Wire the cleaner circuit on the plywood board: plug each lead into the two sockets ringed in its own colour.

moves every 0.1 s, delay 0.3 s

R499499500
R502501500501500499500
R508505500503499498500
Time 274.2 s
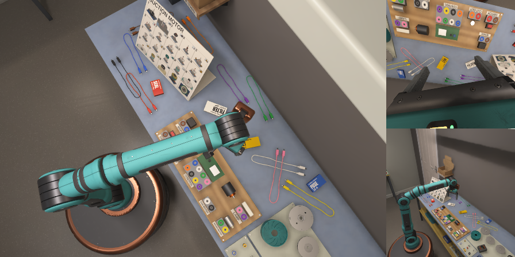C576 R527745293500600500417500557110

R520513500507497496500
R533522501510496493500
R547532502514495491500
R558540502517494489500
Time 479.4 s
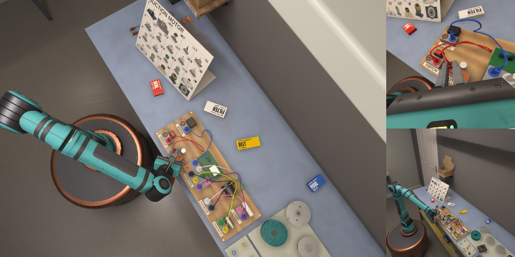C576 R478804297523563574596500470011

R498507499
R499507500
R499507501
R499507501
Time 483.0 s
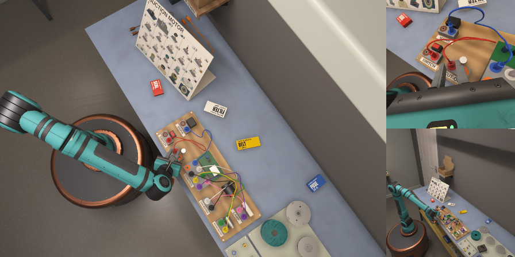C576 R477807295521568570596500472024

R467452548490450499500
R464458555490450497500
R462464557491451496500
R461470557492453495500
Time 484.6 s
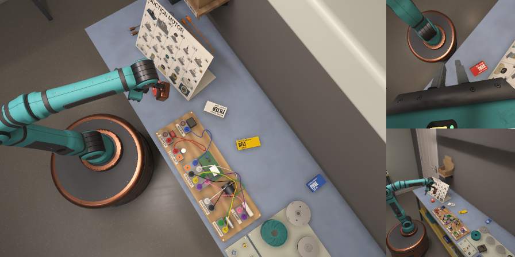C576 R432767352460592501504501600024

R464500553504466494500
R463502555505465494500
R463503557506463494500
R462505561507461494500
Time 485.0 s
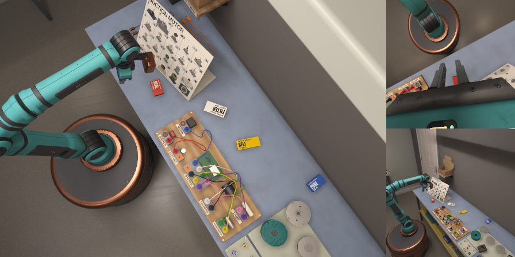C576 R420766369470595488466501594024

R461507565508458494500
R461509569509455495500
R461511572511452496500
R463513573512450498500
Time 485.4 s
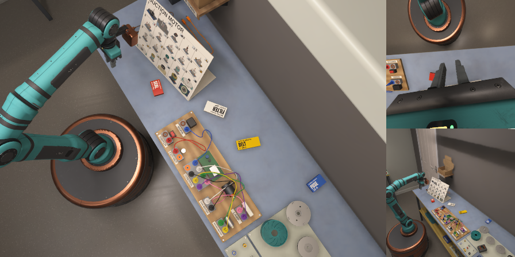C576 R408767388484597483430501571024

R466515573513448499500
R470517572513447501500
R475519570513446502500
R481521567513446504500
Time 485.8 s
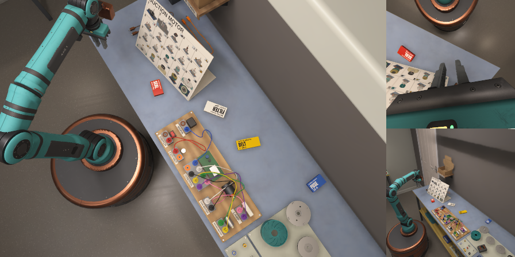C576 R396770411497599488403501525024

R489523561513446506500
R497524555512446509500
R506525549510446510500
R514525543509446512500
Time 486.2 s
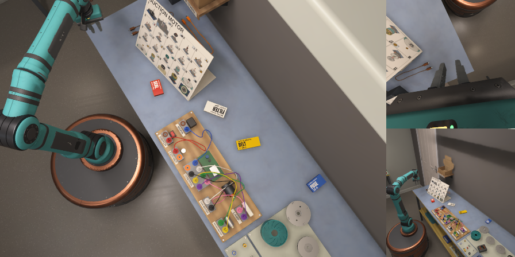C576 R387776435500600501407500464024

R521524536507447513500
R527524529506447514500
R533524522503446515500
R537523517501446515500
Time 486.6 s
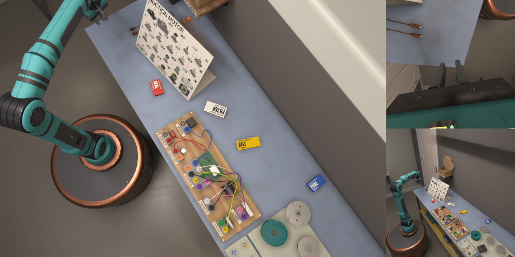C576 R387785452486599508446499416024

R540523512498446515500
R542523508496447515500
R541524504495453513500
R538523502494462510500
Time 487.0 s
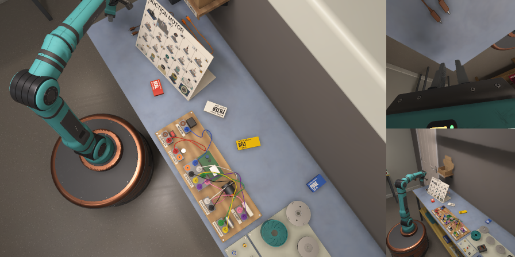C576 R398793461467594497506499400024

R529520500495475506500
R521516499497485503500
R512510498
hold
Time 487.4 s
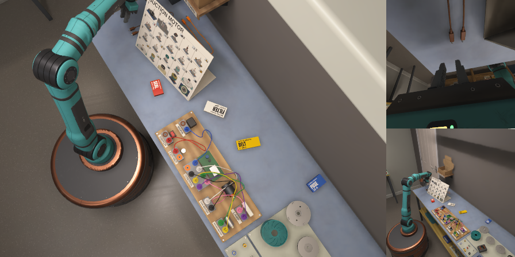C576 R411801464461588472559501419024

R501500499
hold
hold
R499508499500501500500
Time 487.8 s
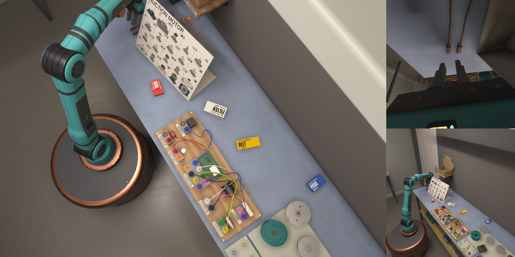C576 R417806464462586465569500427024

R498518499500502500500
R498527499500503500500
R498530499500503500500
R498526499
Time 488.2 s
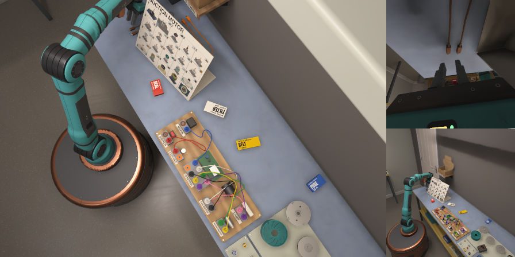C576 R417806464463586465569500427024

R499521499
R499513499
R500507499
hold
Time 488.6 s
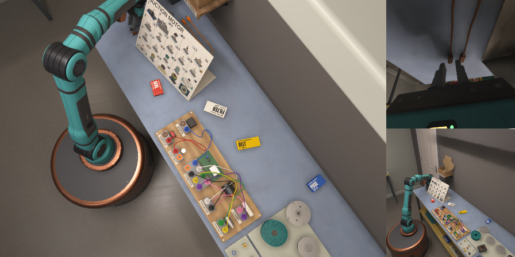C576 R416816464461586466566500425024

hold
R500500499500500500476
hold
hold
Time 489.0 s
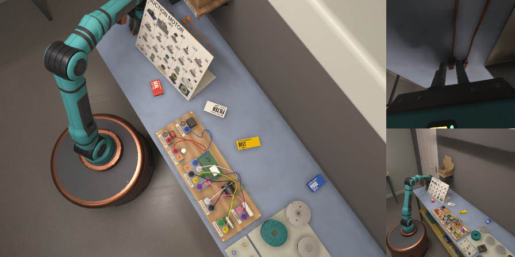C576 R416820464461586466566500425024

hold
hold
hold
R495493500500501499500
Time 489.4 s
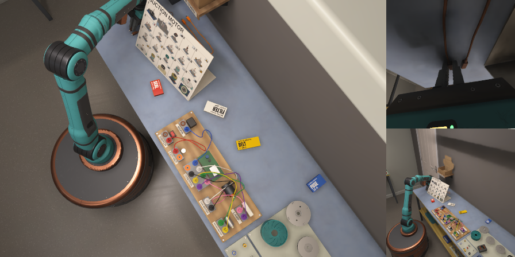C576 R416820464461586466566500425011

R488483502500503499500
R478465503501508498500
R470449503503515497500
R464435501504524495500
R461427499504532493500
R462424497504538492500
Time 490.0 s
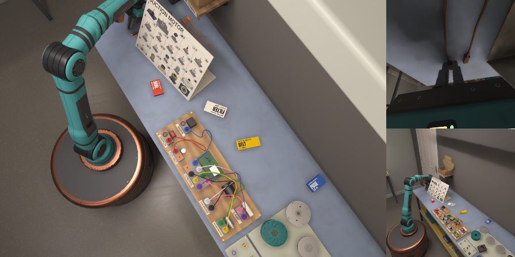C576 R413816465461586467564499423011

R466424495504541491500
R470426493503544490500
R475428490501546489500
R481432486500548489500
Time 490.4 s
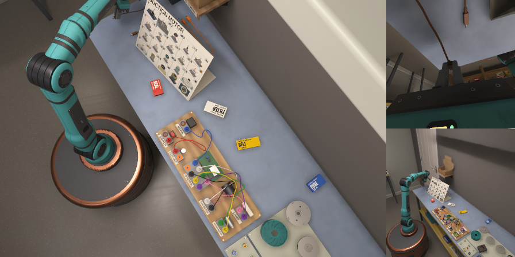C576 R401793465460590483536499407011

R487436482498550489500
R493442476496551489500
R500448471494552489500
R506457464492553490500
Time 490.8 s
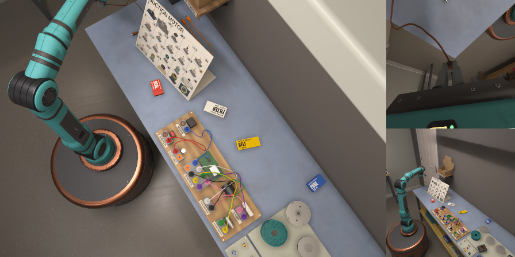C576 R392769462469595504483499401011

R513465458490554491500
R519474451489554492500
R523482445488554494500
R526491440487554496500
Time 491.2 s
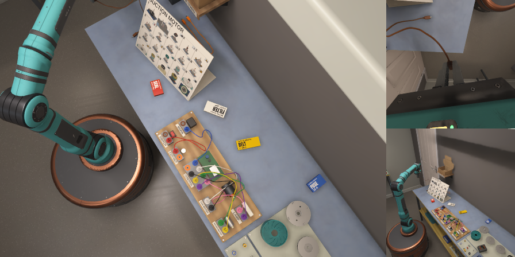C576 R390751454487598512430499428011

R529497436486554498500
R530503434486553501500
R530507433486553503500
R529510433486553505500
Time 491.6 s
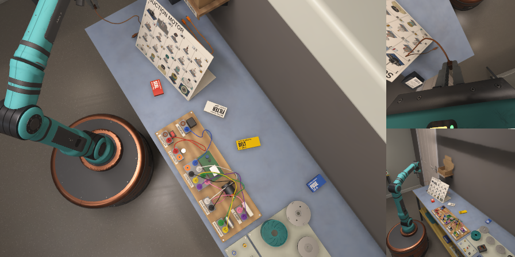C576 R398744437499600503401500484011

R528512435487553507500
R526513438488554509500
R524513441490554511500
R521513444492555512500
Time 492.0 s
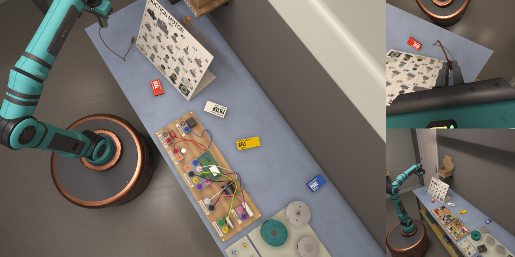C576 R408746415494599490411499545011

R519513447494554513500
R518514452496554514500
R517515455498553515500
R517515459501551515500
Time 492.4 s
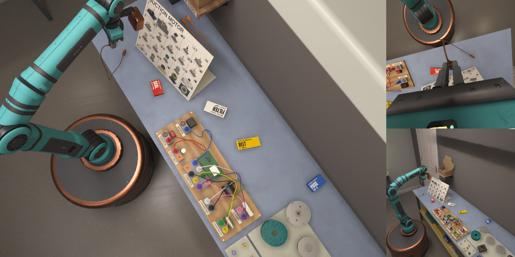C576 R416750395474596488455499589011

R518516461503550514500
R519516463505548512500
R521517464506547511500
R523518464507546510500
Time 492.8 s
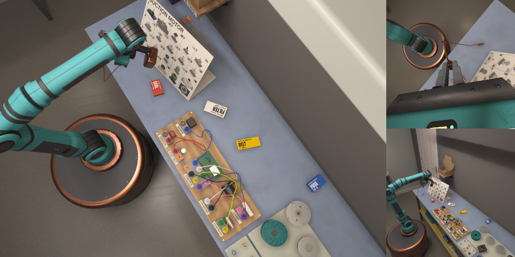C576 R423755380456589508516499599011

R525518463509545509500
R527519462510544507500
R528518459510543505500
R530518457510542504500
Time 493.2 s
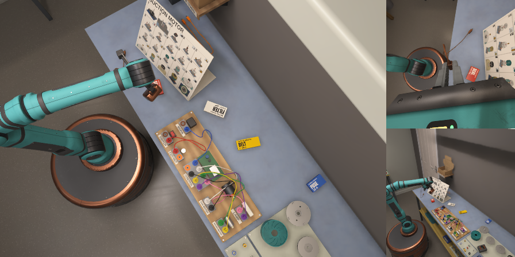C576 R430761367457581539566500575011

R532518453511540503500
R535519451511539501500
R538523446511539500500
R540527442511541499500
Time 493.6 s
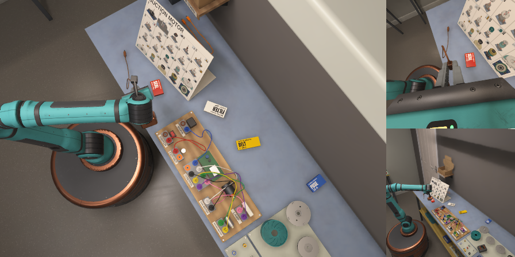C576 R439767354477572565594500533011

R541536440511540497500
R540547441510537496500
R534555450508531496500
R525559463505523497500
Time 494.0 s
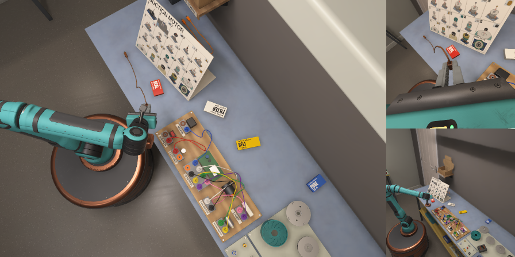C576 R452775337509562578599500488011

R515553477502514498500
R507543487500507499500
R503528494
R500515497500501500500
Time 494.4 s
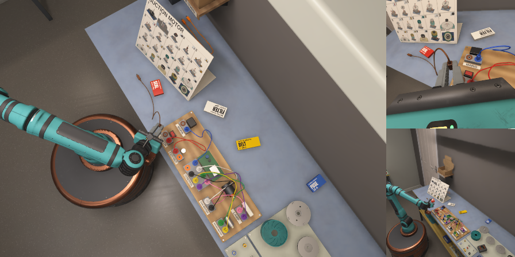C576 R463791320541552575588500452011

hold
hold
R499499500
hold
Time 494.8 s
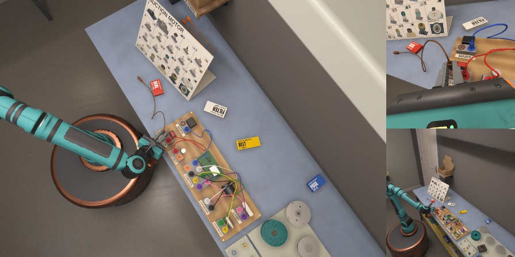C576 R466803317546552572585500447011

R499500500
R499504499
R498508499
R499509499
R499508499
R499507499
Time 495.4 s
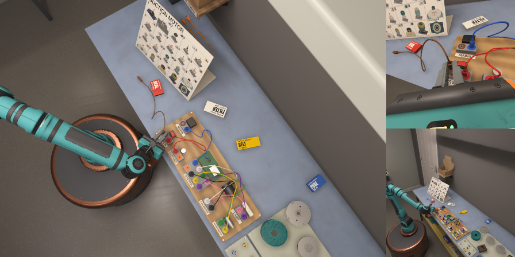C576 R465804317546552572585500447011

R499507500
R499507500
R500508500
R500510500
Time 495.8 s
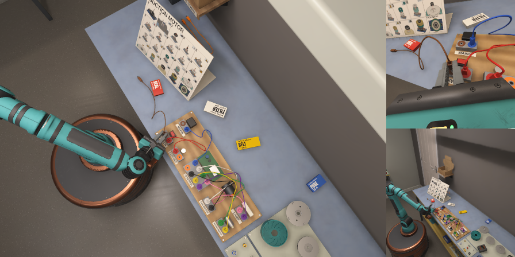C576 R465807317546552572585500447011

R500511501
R500511501
hold
R500507501
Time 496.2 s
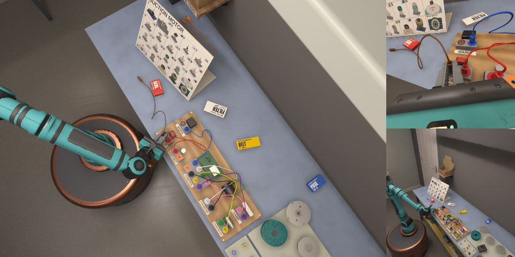C576 R465809317546551573585500447011

hold
hold
R500503500499500501500
R500499500500500500500
R500498500
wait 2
R500498500500500500513
hold
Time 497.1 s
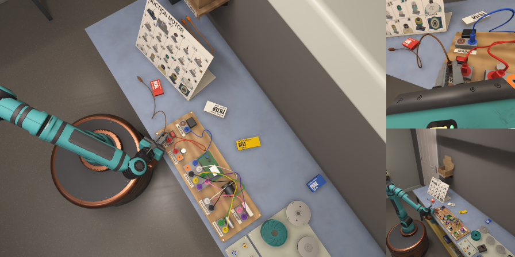C576 R465810317546551573585500447011

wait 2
R498498498
R495494494
R491488489500498500500
R484479483498494501500
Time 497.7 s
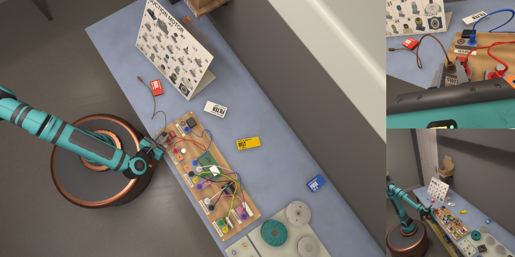C576 R466810317546551573585500447024

R479472480495487503500
R476470486489476505500
R477472496484466506500
R479477509480456505500
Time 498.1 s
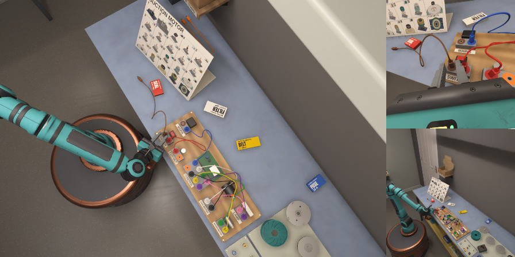C576 R463807314544551574586500448024

R482482518477451503500
R485486524476449500500
R488489528476449497500
R489491529478450494500
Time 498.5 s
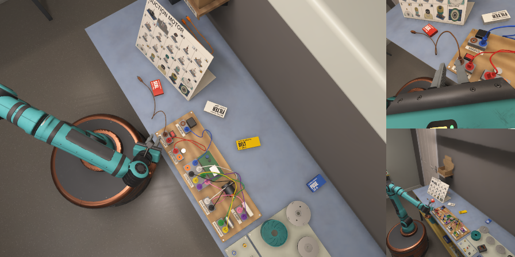C576 R456798311517565574598499479024

R490493530480450491500
R490494531482450488500
R490495533484450485500
R490496535487450482500
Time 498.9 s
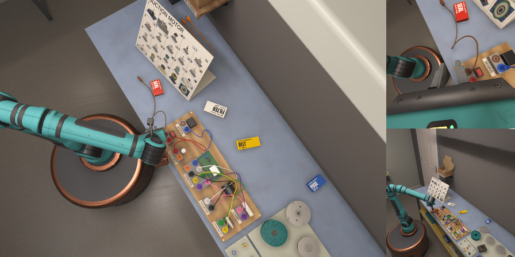C576 R452794320480583551593500538024

R490497536489449480500
R490499537493448479500
R490500538496447478500
R489501539500447477500
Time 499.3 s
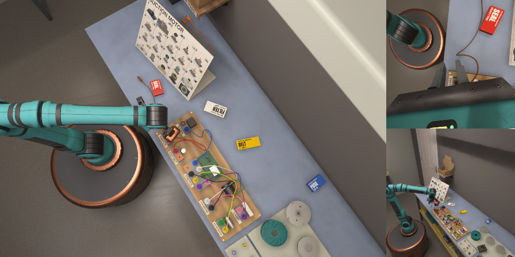C576 R449792331474595518556500583024

R489501539503447477500
R488501539507447478500
R488502540510447479500
R488502539514449481500
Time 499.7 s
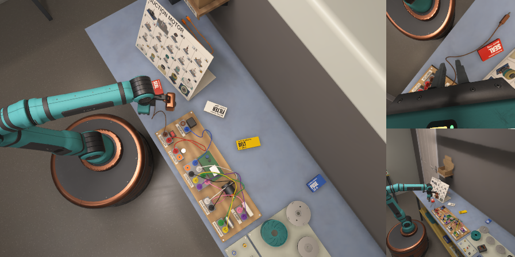C576 R445792344494600500497500600024

R488503538516450484500
R488503536518452487500
R488504535518453489500
R489504534520455492500
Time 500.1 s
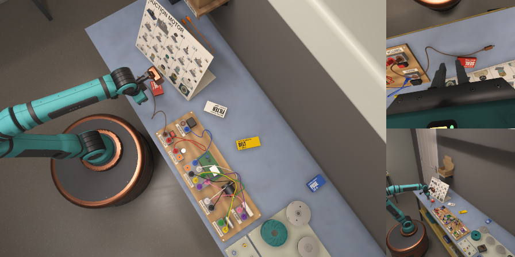C576 R441793358516598511438501579024

R489504534520455495500
R489504534521455498500
R489505534522454500500
R488507534522453504500
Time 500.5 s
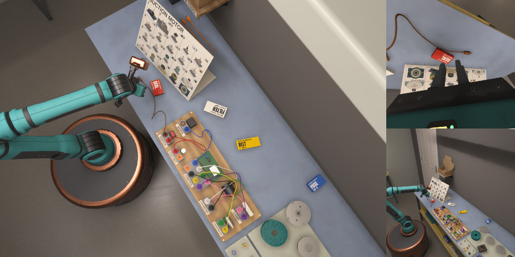C576 R437794370514591539406501534024

R489509534522453506500
R490513530519457508500
R492516525516464509500
R494518516511475507500
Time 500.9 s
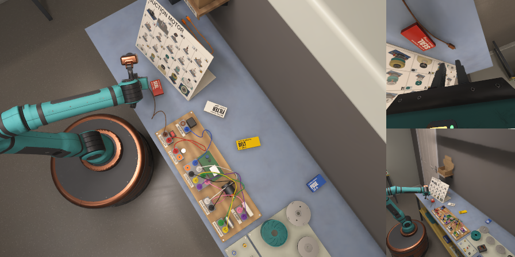C576 R433796381488579560402500480024

R496518510506485505500
R498513503503494503500
R499507501501498502500
hold
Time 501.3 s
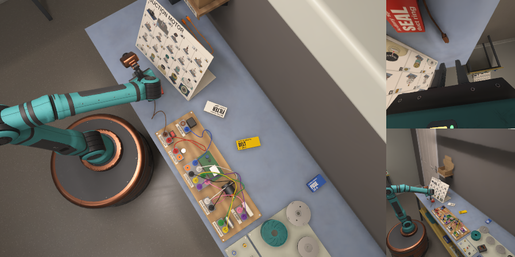C576 R430802391455566560420501439024

hold
hold
R500508498500499500500
R501518497500498500500
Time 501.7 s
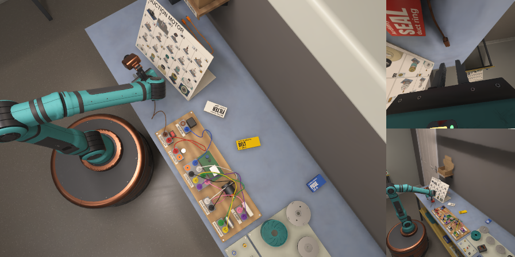C576 R429805392449563559424500435024

R502527497500497500500
R502530497
R501526497
R499521498
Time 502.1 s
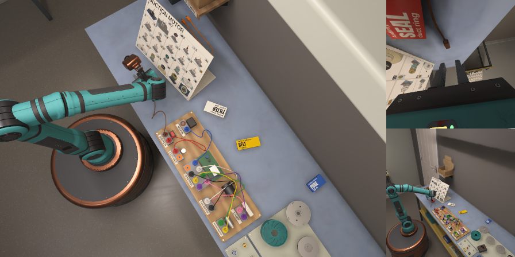C576 R430808391449563558425500434024

R499513499
R499508500
hold
hold
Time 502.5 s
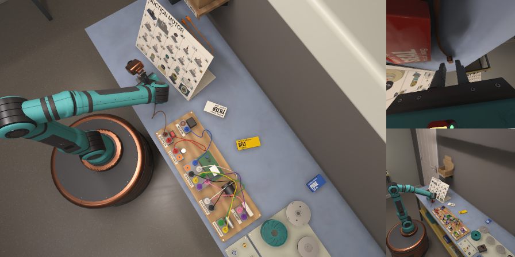C576 R430817391448563558426500433024

R499500499500499500476
hold
hold
hold
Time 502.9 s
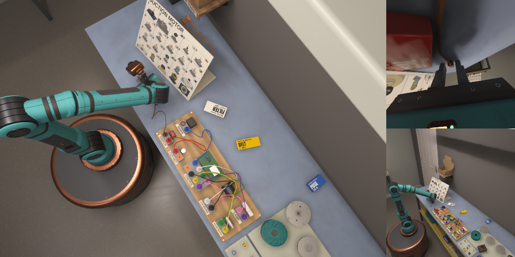C576 R430819391448563558426500433024

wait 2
R499493499
R500483499499500499500
R502465496497499497500
R505450492494497494500
